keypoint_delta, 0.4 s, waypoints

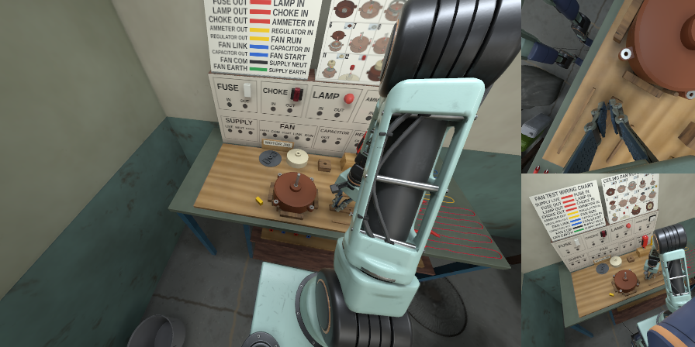R 317 640 344, 0 100 0, -57 0 82, 10. Base. Camera 721, 0 78 63, 100 0 0

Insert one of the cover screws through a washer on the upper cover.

R440448506496500507506500492 B500500500
